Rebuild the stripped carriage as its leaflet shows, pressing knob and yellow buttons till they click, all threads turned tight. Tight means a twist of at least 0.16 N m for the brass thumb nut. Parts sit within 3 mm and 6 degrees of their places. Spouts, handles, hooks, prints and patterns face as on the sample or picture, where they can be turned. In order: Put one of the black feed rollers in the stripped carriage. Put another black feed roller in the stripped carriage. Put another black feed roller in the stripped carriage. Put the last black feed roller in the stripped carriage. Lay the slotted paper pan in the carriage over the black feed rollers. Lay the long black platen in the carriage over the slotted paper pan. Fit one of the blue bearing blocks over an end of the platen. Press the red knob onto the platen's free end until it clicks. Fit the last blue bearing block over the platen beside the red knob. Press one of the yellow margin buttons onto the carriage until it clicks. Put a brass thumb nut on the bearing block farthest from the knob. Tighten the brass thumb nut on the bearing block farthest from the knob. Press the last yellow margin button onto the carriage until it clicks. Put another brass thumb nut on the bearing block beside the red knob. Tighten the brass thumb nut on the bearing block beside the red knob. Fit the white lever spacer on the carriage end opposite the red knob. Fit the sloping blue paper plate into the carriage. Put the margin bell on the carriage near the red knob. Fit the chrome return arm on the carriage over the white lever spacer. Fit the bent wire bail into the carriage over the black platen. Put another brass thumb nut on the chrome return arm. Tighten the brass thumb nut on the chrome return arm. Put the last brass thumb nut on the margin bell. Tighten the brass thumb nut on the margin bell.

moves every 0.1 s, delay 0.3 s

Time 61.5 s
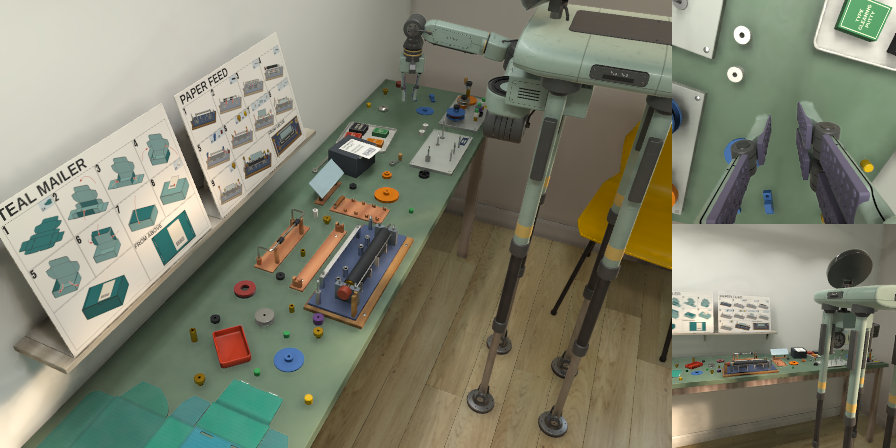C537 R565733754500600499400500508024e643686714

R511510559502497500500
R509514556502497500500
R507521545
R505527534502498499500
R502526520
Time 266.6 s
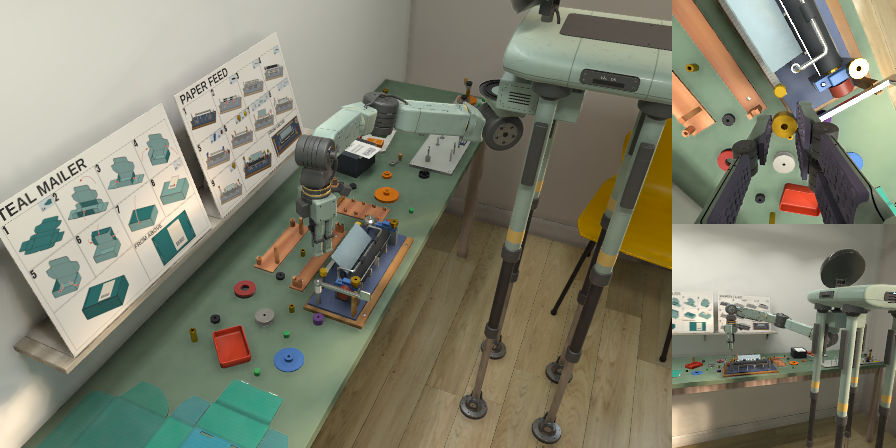C537 R489721515501600501562500422022e528679591

R499509500
R499503501500500500500
hold
hold
hold
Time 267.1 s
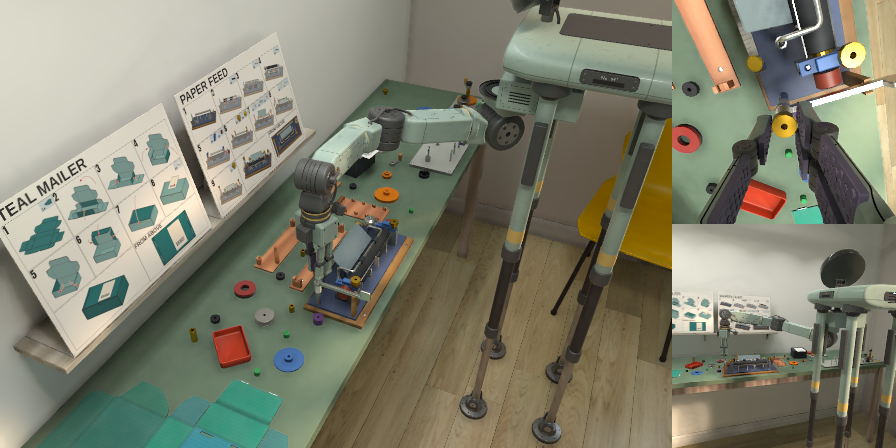C537 R488728508500600500573500432022e529682587

R500500500
R500501500
R500503500
R500505500
R500506500
R500506500
R500506500
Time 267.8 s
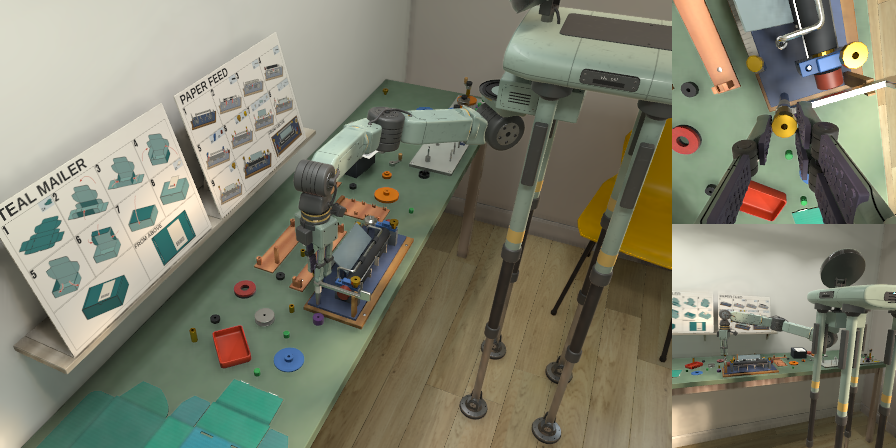C537 R488730508500600500573500432022e529683587

hold
R500499500
hold
hold
hold
hold
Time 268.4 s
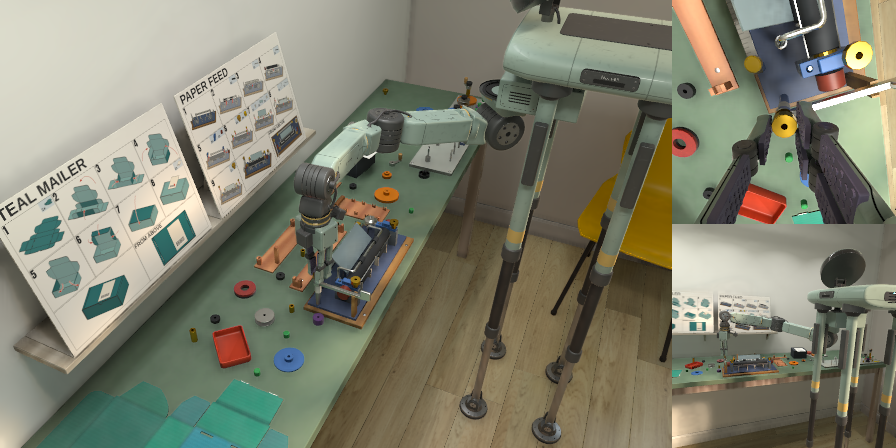C537 R488731508500600500573500432022e528683588

hold
R500499500500513501500
R500499500500528501500
R500500500500540500500
R500500500500549500500
R500500500500552500500
R499500500500553500500
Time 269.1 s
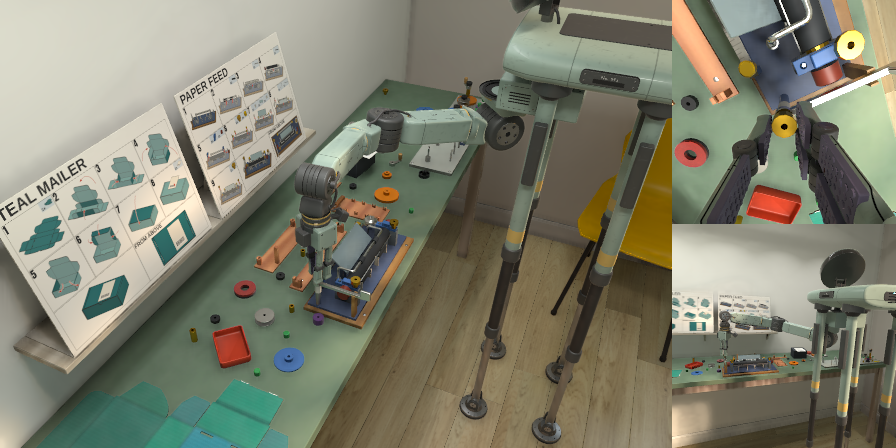C537 R488731508500600500551500414022e528683588

R499500500500553500500
R499500500500554500500
R499499500500553500500
R499499500500553500500
R499499500500554500500
